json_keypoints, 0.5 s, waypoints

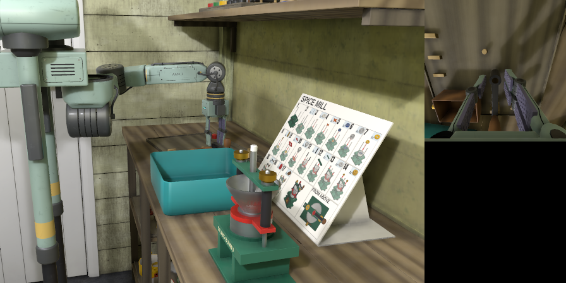R 658 267 57, 0 0 -100, 99 17 0, 37. Base. Camera 218 -1175 448, 28 93 -25, 96 -28 1
{"arm": {"points": [658.6, 267.4, 176.8, 630.2, 262.6, 56.9, 686.1, 272.3, 56.6]}, "base": [0.0, 0.0, 0.000]}

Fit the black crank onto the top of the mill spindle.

{"arm": {"points": [658.6, 267.5, 164.3, 630.2, 262.7, 44.4, 686.1, 272.4, 44.2]}, "base": [-0.1, 0.1, 0.000]}
